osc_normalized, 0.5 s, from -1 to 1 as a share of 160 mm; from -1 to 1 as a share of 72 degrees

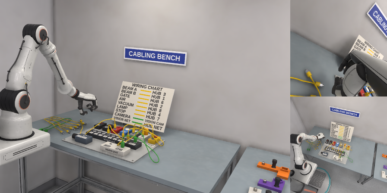R 673 51 95, 26 -7 -96, 93 -26 27, 12, tips 24 43 154, 25 91 156, 9 62 105, -14 57 93, -30 55 85. Base. Camera -794 -1199 671, 85 47 -22, 50 -87 6

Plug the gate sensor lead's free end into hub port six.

[0.045, 0.367, -0.121, 0.326, 0.020, -0.168, 0.83, 0.000, 0.000, 0.000, 0.000, 0.000, 0.000, 0.000, 0.000, 0.000, 0.000, 0.000, 0.000, 0.000, 0.000, 0.000, 0.000, 0.000, 0.000]
